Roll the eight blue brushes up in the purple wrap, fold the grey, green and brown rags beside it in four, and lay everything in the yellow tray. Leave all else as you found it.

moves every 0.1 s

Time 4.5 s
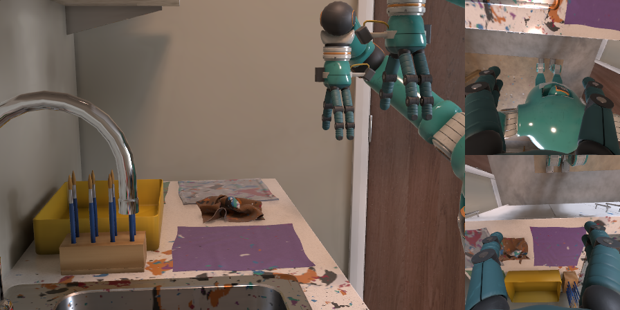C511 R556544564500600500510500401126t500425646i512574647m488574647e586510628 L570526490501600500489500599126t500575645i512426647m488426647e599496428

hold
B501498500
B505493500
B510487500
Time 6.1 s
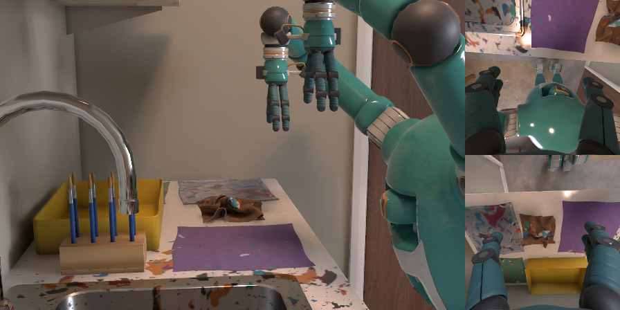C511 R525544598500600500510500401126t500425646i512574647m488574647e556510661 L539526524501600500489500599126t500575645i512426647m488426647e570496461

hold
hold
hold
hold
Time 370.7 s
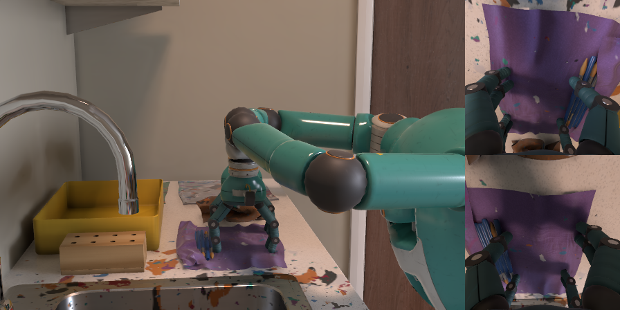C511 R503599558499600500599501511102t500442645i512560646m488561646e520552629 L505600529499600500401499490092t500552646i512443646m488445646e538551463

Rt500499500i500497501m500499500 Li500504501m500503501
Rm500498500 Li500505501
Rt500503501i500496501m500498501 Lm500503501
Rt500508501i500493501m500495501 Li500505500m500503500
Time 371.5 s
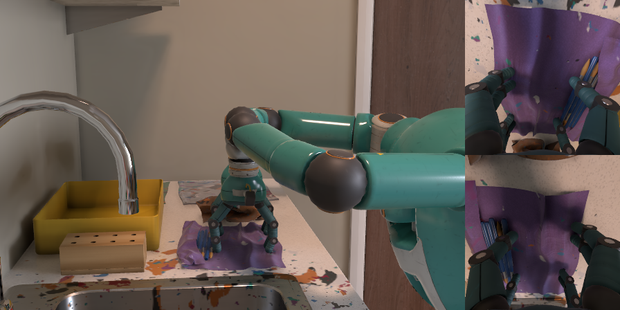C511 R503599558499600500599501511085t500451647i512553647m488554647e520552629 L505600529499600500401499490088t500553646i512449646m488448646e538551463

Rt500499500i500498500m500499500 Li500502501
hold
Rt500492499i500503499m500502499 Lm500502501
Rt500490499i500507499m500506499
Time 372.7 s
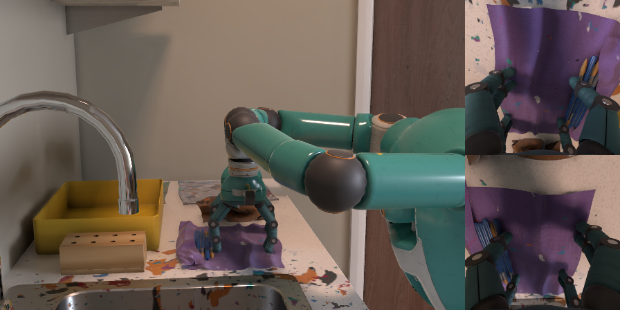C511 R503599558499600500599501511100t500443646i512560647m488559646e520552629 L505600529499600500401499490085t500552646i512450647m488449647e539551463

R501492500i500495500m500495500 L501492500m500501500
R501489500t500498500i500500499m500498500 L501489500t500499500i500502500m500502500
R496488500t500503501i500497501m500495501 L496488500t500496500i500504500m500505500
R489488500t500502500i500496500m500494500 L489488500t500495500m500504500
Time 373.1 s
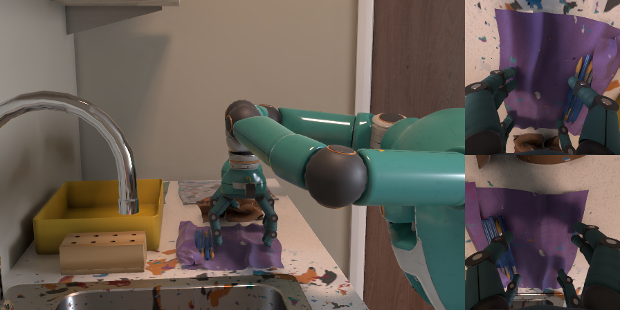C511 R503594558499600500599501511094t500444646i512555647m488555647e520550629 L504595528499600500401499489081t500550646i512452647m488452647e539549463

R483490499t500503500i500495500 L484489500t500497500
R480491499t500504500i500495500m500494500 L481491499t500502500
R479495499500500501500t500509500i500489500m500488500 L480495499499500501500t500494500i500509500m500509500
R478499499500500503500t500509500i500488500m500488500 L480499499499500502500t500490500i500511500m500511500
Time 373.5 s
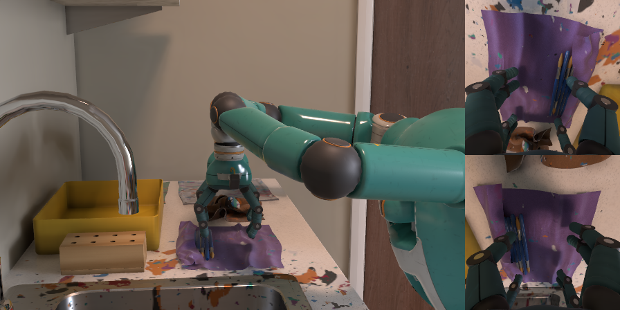C511 R495590557499600500599501511080t500450646i512548647m488546647e520548626 L496592528499600499401498489075t500547646i512456647m488456647e537547467

R477502499500500504500t500508500i500489500m500495500 L480502499500500504500t500489500i500505500m500505500
R476502499499500505500t500506500i500495500m500496500 L480503499500500505500t500496500i500504500m500504500
R479502498499500505500t500506500i500497500 L482503499499500505500i500502500m500502500
R482503498500500504500t500499500i500496500m500495500 L485503500499500504500t500495499i500506499m500506499
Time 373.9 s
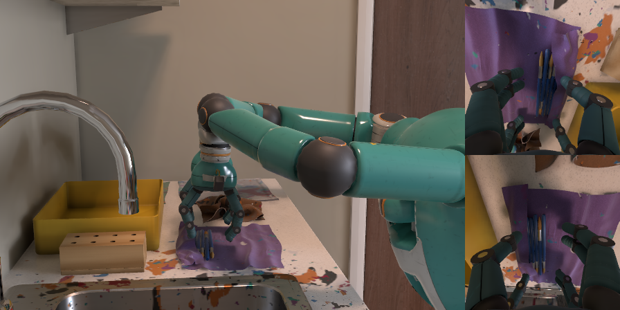C511 R485591557493600499599507511062t500459646i512538647m488538647e519548623 L488592527493600499401493490058t500539646i512463647m488463647e536547470

R488505499t500500499i500499500m500499500 L489505500t500498500i500501500m500501500
R494507500500500501500t500503499i500498499m500499500 L495508499500500501500
R497510500t500509499i500495499m500496500 L498510499
R499511500t500502500i500501500m500501500e500502502 L498511500
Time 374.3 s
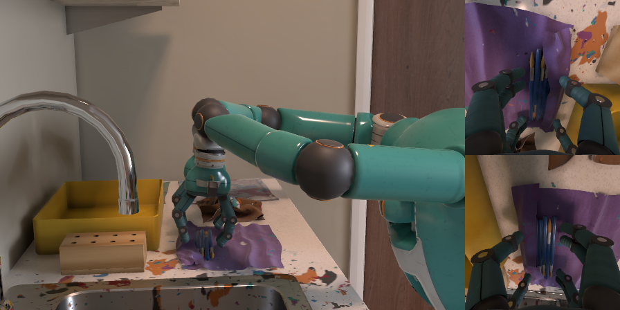C511 R481594557491600499599509511056t500462645i512535646m488536647e519550622 L485596527491600498401490490055t500536646i512465647m488465647e536549471

R499510500m500501500 L498510500
R499508500 L499508500
R499505500t500499500i500501500 L500505500
R500502500
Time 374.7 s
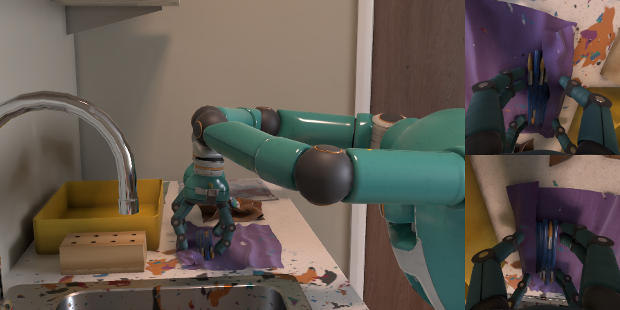C511 R480598556490600499599510511058t500462645i512537647m488536647e519551623 L484599527490600498401490490055t500537646i512465647m488465647e535550470

hold
R500501500
hold
hold
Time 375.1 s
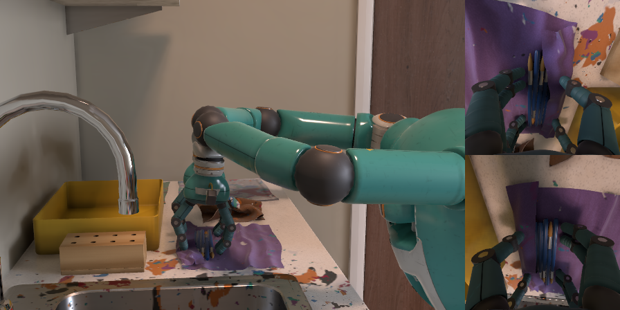C511 R480598556490600499599510511058t500462645i512537647m488536647e519551623 L484599527490600498401490489055t500537646i512465647m488465646e536550470

hold
R500501500
R500502500 L500502500
Rt500501501
hold
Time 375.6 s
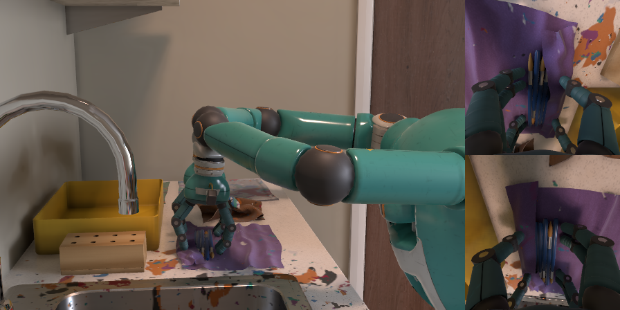C511 R481598557490600499599510511058t500462646i512537647m488536647e519551623 L484599527490600498401490489055t500537646i512465646m488465646e536550470

hold
R500503500 L499502500
hold
Lm500499501
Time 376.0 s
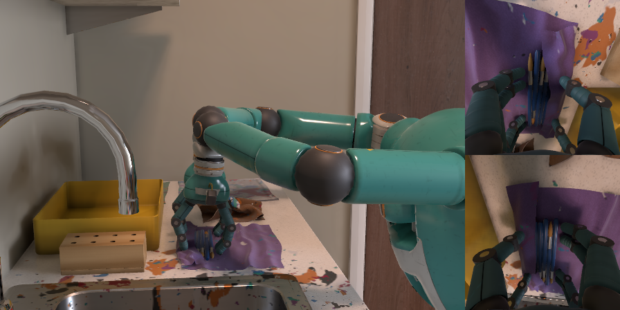C511 R481598557490599499599510511057t500462646i512537647m488536647e519551623 L484599527491600498401490489055t500537646i512465646m488465646e535551471

hold
Lm500498501
hold
Rt500500499
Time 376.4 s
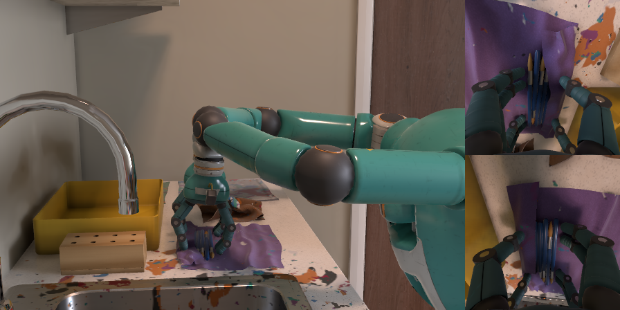C511 R481598557490599499599510511057t500462646i512537647m488536647e519551623 L484599527491600499401490489055t500537646i512465647m488465647e535551471

Ri500501500 Lt500500499
hold
Rm500501500 Lm500498500
hold
Lt500500501
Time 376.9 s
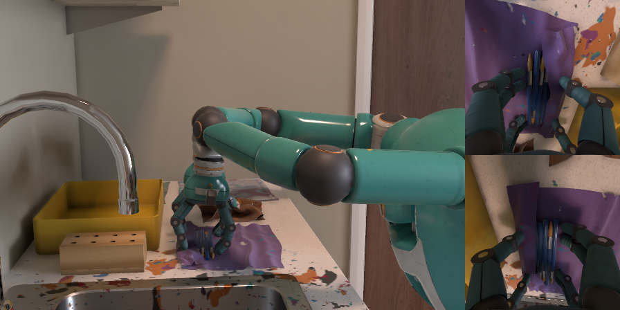C511 R481598557490600499599510511057t500462645i512536646m488536646e519551623 L484599527491600499401491489055t500537645i512465647m488465646e535551471

Rt500501501 L499503500500500499500
R499503500 L499503500501500498500
R499503500500500499500 L499503500
Rt500502500i500499500m500499500 Lt500499500i500502500m500500501
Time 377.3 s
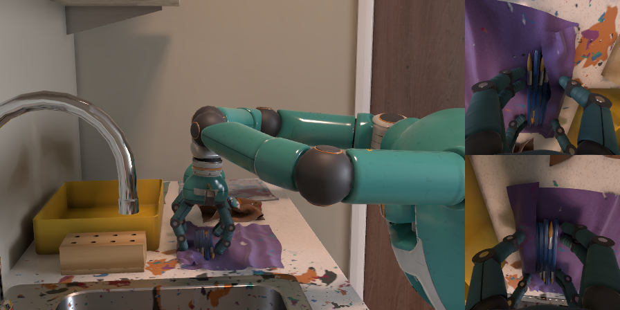C511 R480598557490600499599510511057t500462645i512537646m488537646e519551623 L484599527492600499401492489055t500536645i512465646m488464646e535551471

R500503500t500504500i500497500m500497500 L500502500t500496500i500503500m500502500
R501503500500500500500t500509498i500493499m500493499 L501502500t500491498i500507499m500507499
R502503500t500514498i500489499m500489499 L502502501500500501500t500486497i500510498m500511498
R502502500t500513498i500489499m500489499 L502502501i500509499m500510499
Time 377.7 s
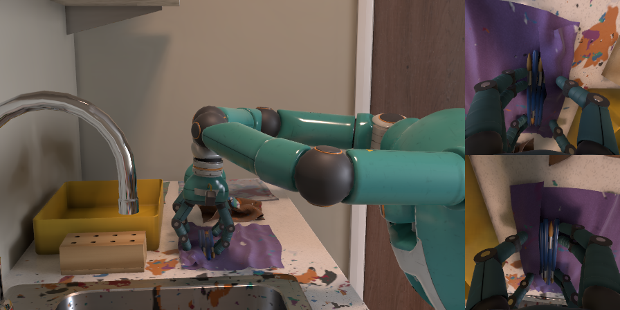C511 R481598556489599499599511510043t500470644i512531646m488531646e519551623 L484599527492600499401491489041t500528644i512471646m488470646e535551470

R503503501500500500500t500498502i500500501m500501501 L502502500t500503502i500499501m500500501
R500500500t500492502 L499500500t500508503
Rt500490503m500505501 Lt500509503
Rt500493501 Lt500506501
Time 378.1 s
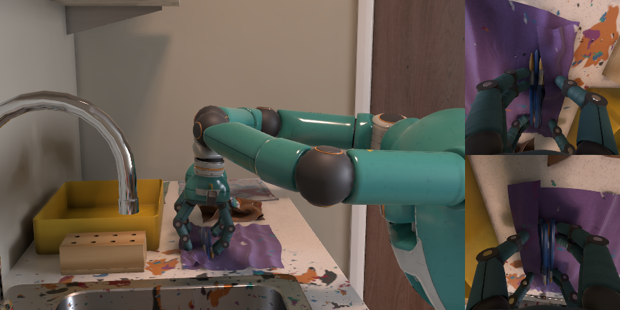C511 R481597556489599499599511510045t500468645i512530647m488530647e519551623 L484599528491600499401491489043t500531646i512471646m488471647e536551470

hold
R499502500 L500501500
Rt500499500
hold
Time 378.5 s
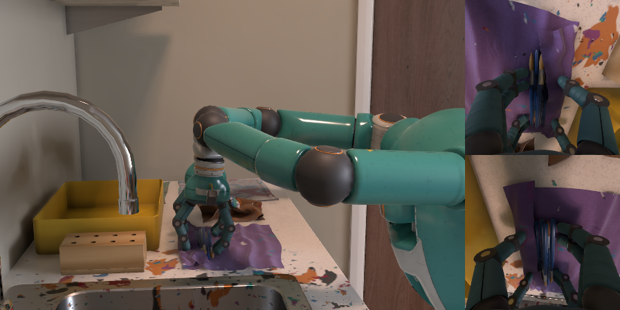C511 R481597556489599499599511510049t500464646i512531647m488531647e519551623 L484599528491600499401491489046t500534646i512470647m488471647e536551470

Rt500501500 Lt500499500
Rt500502500
Lt500498500
Rt500503500
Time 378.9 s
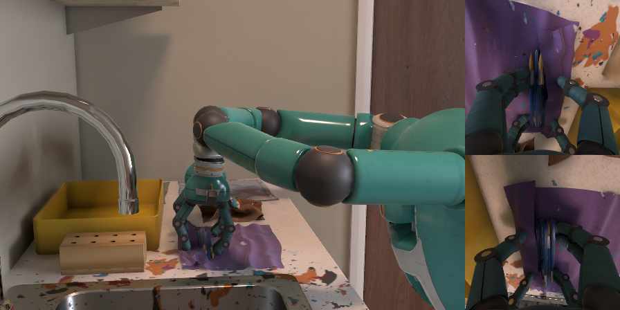C511 R481597556489599499599511510048t500466646i512531647m488531647e519551623 L484599528491600499401491489045t500533646i512470646m488471647e536551470

hold
Lt500499500
Lt500499500
hold
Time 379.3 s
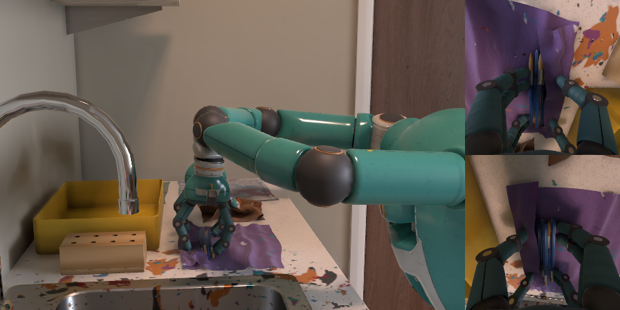C511 R481597556489599499599511510046t500468645i512531647m488531647e519551623 L484599528491600499401491489044t500532646i512470646m488471647e536551470

hold
Lt500499499m500499500
hold
hold
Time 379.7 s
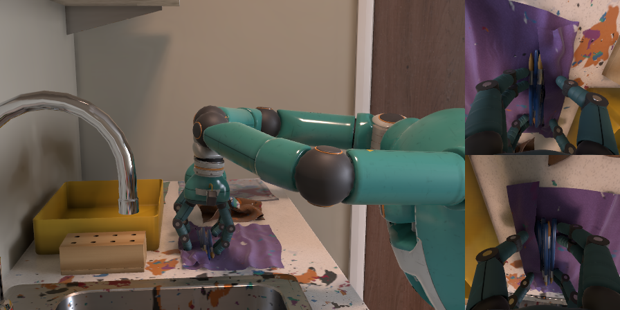C511 R481597556489599499599511510045t500468645i512531647m488531647e519551623 L484599528491600499401491489043t500531645i512470646m488470647e536551470

hold
hold
hold
hold
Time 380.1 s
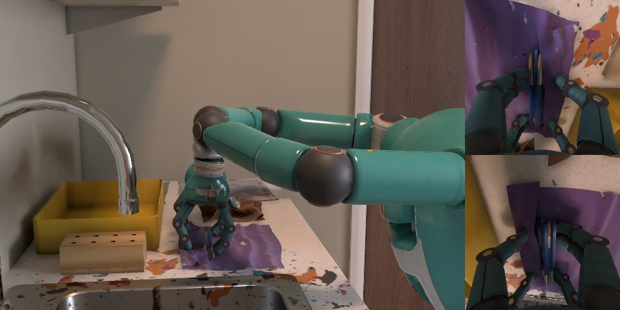C511 R481597556489599499599511510045t500468645i512531647m488531647e519551623 L484599528491600499401491489043t500530645i512470646m488470647e536551470

Lt500500501m500499500
Li500499500
Rt500499501
hold
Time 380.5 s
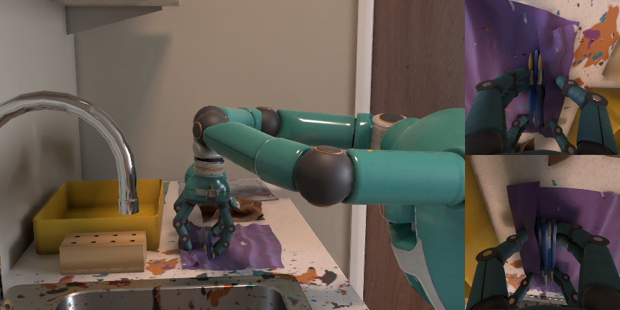C511 R481597556489599499599511510045t500468646i512531647m488531647e519551623 L484599528491600499401491489044t500531646i512470646m488470647e536551470

Lt500501500
hold
Li500499501
Rt500498500 Lm500501500
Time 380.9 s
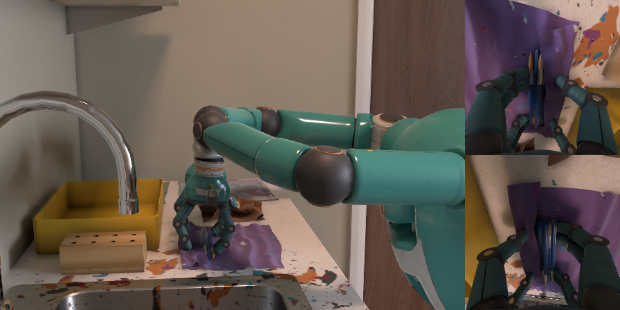C511 R481597556489599499599511510045t500468646i512531647m488531647e519551623 L484599528491600499401491489044t500531646i512470646m488470646e536551470

Lm500501500
Lm500501500
Li500499500m500499500
Rt500499500 Lm500499500
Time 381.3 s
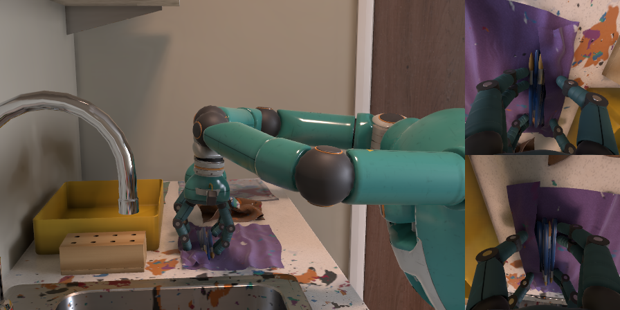C511 R481597556489599499599511510046t500467646i512531647m488531647e519551623 L485599528491600499401491489044t500531646i512470647m488470646e536551470

hold
hold
Rt500500499i500499500m500499500 Lt500499500
R501502501500500500500t500504499i500497499m500497499 L501502500500500501500t500496499i500503500m500503500
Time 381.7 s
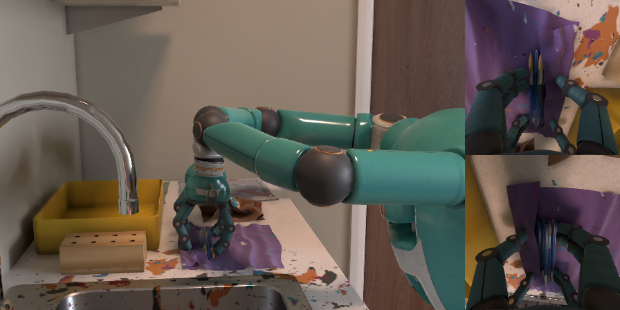C511 R481598556489599499599511510046t500468645i512531647m488531647e519551623 L484599528491600499401491489044t500531646i512470647m488470646e536551470

R502503501500500502500t500507499i500494499m500494499 L502502500t500492498i500506499m500506499
R502502501t500511498i500492498m500492498 L503502500499500501500t500488497i500509498m500509498
R502502500500500502500t500512497i500490498m500491498 L502502501499500502500t500488497i500509498m500509498
R502503500t500507499i500494499m500494499 L502502501500500502500t500494499i500504499m500504499
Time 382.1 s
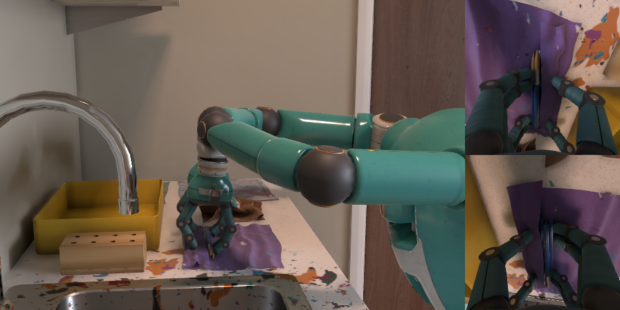C511 R482598557486599499598514510028t500478643i512523645m488523645e519551625 L486599528489599498401489489026t500521643i512478645m488478645e536551469

R502501500500500501500i500496500 L502503500500500502500t500498500i500503500m500502500
R502501500500500502500t500502501i500497501m500497501 L502502500500500502500t500507504i500497502m500497502
R502501500500500502500t500503500i500497500m500497500 L502502500500500502500t500506504i500498502m500499502
R502502501500500502500t500507498i500495499m500494499 L502503500500500502500t500502502i500500501m500500501
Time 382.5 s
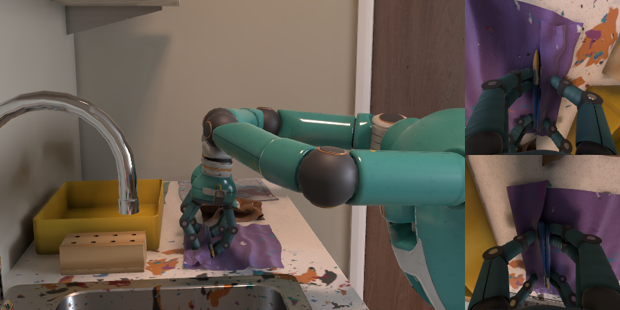C511 R483598557484599499598516510019t500482643i512518645m488518645e519551626 L486599528485599499402485489028t500523645i512478646m488477646e537551468

R502502501499500502500t500505500i500496500m500496500 L502503500499501502500t500494498i500505499m500505499
R501502500t500500501i500500501m500500501 Lt500491497i500506498m500506498
Ri500500501m500500501 L501503500500500500500t500494498i500504499m500503499
Lt500499500i500501500
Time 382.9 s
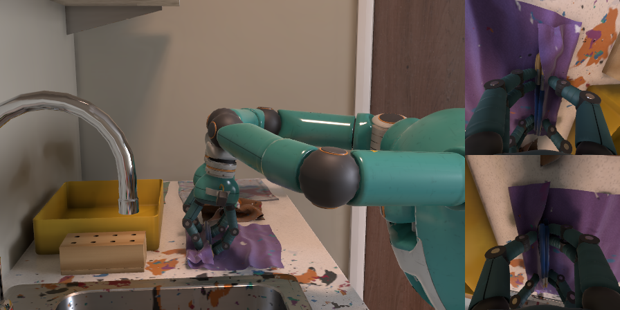C511 R483598557481598498598519510015t500484643i512516645m488516645e520551627 L487600528483599498402483490017t500517643i512483645m488482645e537551467

Rt500498501i500501501m500501501 Lt500507503i500495502m500495502
Lt500509503i500493502
Lt500508502i500492502m500494502
Rt500499501 Lt500502500i500493502m500494502
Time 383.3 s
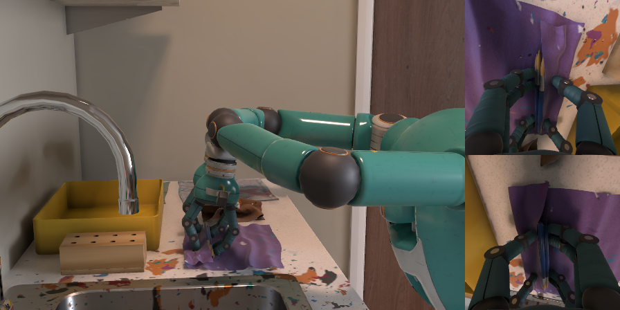C511 R483598557481598498598519510017t500482644i512516646m488516646e520551627 L487599528483599498402483490027t500524646i512481646m488481646e537551467

Rt500499501i500502501m500502501 Lt500499500i500493502m500494502
Rt500499501 Lm500494502
Lt500499500i500494502m500494502
Li500494502
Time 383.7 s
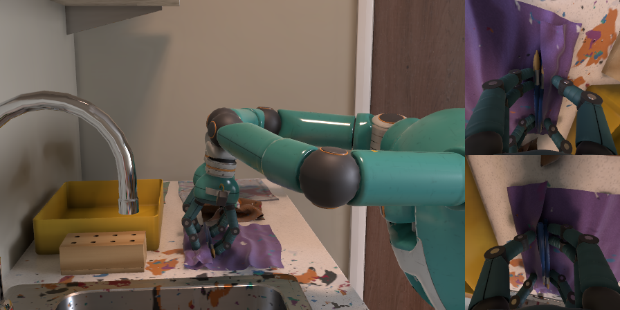C511 R483598557481598498598519510019t500481645i512516646m488517646e520551627 L487599528483599498402483490028t500524646i512479646m488479646e537551467

hold
hold
Lm500494501
hold
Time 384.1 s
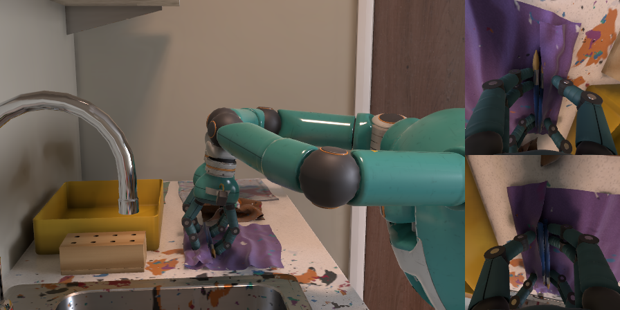C511 R483598557481598498598519510019t500480645i512516646m488517646e520551627 L487599528483599498402483490028t500524646i512478647m488478647e537551467

hold
hold
hold
hold
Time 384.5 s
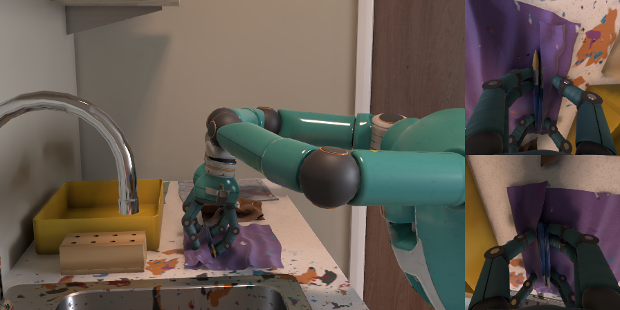C511 R483598557481598498598519510019t500480645i512516646m488517646e520551627 L487599528483599498402483490029t500524646i512478647m488477646e537551467

hold
Lm500496502
hold
hold
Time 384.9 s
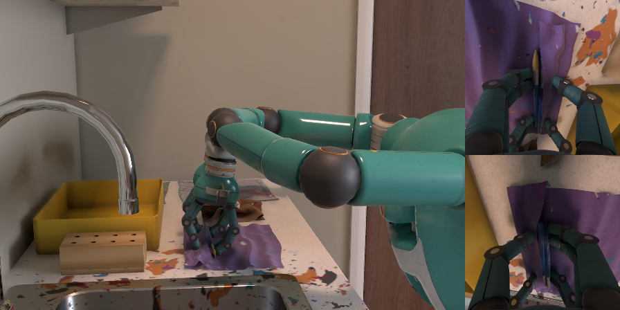C511 R483598557481598498598519510019t500480645i512516646m488517646e520551627 L487599528483599498402483490029t500524646i512478647m488478647e537550467

hold
Li500495501
Lm500496501
hold
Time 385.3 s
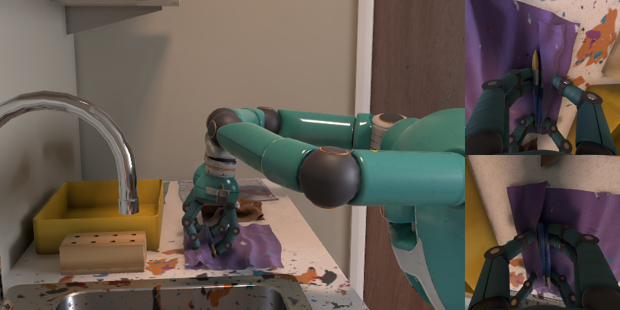C511 R483598557481598498598519510019t500480645i512516646m488517646e520551627 L487599528483599498402483490029t500524646i512477647m488478647e537550467

hold
Li500496501
R501503500501500499500 L501503501t500501500i500495501m500495501
R504502501501499496500t500498501i500503501m500503501 L503502501500500497500
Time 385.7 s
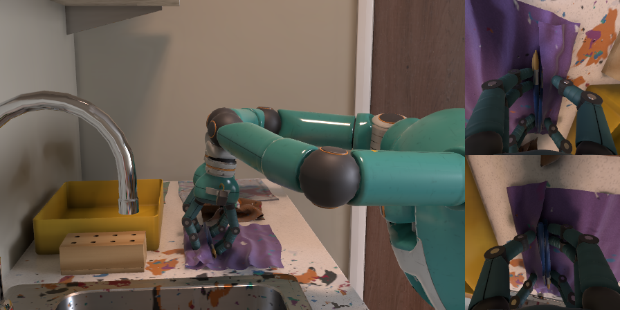C511 R483598557482598498598519510019t500480645i512516646m488517646e520551627 L487599528483599498402483490029t500524646i512477647m488478647e537550467

R507500501501499493500t500495501i500507501m500507501 L506500501500500495500t500503500i500492501m500492501
R506501501501500495500t500493500i500509500m500508500 L505500501500500496500m500492501
R504500500501500497500t500496500i500507500m500507500 L503501500500500497500t500505500i500492500m500491500
R503500500t500494500i500509500m500509500 L503501500t500505500i500494500m500493500
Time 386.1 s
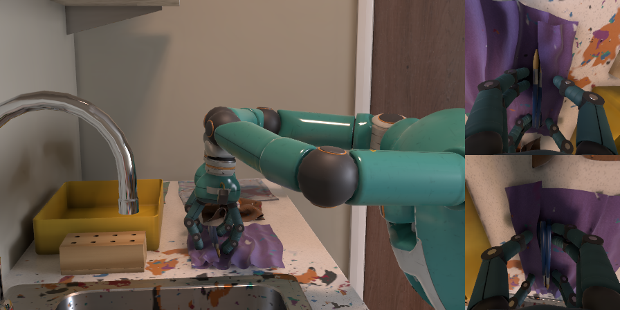C511 R486598557489599499599511511031t500475645i512523646m488523646e519551626 L489599528489599498401489489039t500527646i512470647m488471647e536550468

R502501500500500499500t500494500i500507500m500508500 L503501500500500499500t500508499i500493499m500492499
R503501501500500498500t500493500i500506500m500507500 L503501500i500498499
R503501501t500493500i500506501m500507501 L503501500500500499500t500508499i500497499m500493499
R502501500t500493500i500506501m500507501 L502501500500500498500t500506500i500499500
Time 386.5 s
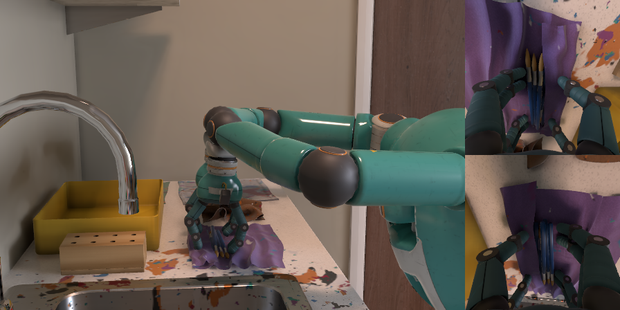C511 R487598557491600499599509511045t500468645i512530646m488531646e519551626 L491599528491600498401491490053t500535645i512465646m488464646e537551467

R502501500500500499500t500491500i500507500m500509500 L502500501i500498501m500494500
R503501500t500492500i500507500m500509500 L503500501t500501501i500499500m500498500
R502501500500500499500i500506500m500507500 Lt500499501i500501500m500501501
R501501500t500496500 Lt500494500i500505499m500506500
